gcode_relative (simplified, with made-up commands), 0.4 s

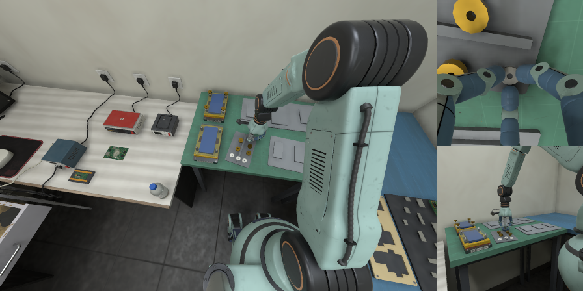R 454 23 841, 0 0 -100, 75 -66 0, 14, tips 0 -14 147, 13 7 147, -13 8 147. Base. Camera 39 210 1503, 49 0 -87, -1 -100 0

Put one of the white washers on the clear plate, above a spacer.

G91 G1 X0.0 Y0.0 Z0.0 A0.0 B0.0 C0.0 S0.0
M100 (thumb) 0.0 6.7 0.1
M100 (index) -5.9 -2.9 0.1
M100 (middle) 6.1 -3.6 0.4
